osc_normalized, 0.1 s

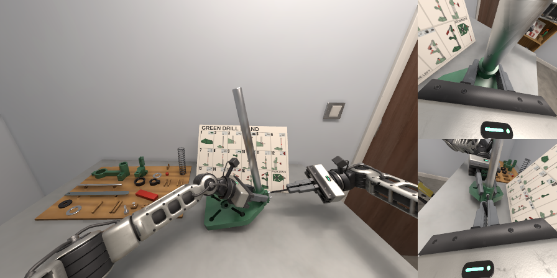R 487 -316 125, 13 95 -27, 92 -1 40, 4. L 502 -215 95, 15 -91 -39, -97 -20 9, 38. Base. Head -5 21. Camera 133 -8 448, 93 -8 -36, -8 -100 0

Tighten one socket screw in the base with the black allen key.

[-0.005, -0.001, -0.004, -0.035, -0.280, 0.073, 0.99, 0.000, 0.000, 0.000, 0.000, 0.000, 0.000, 0.99, 0.000, 0.000, 0.000, 0.000, 0.000]
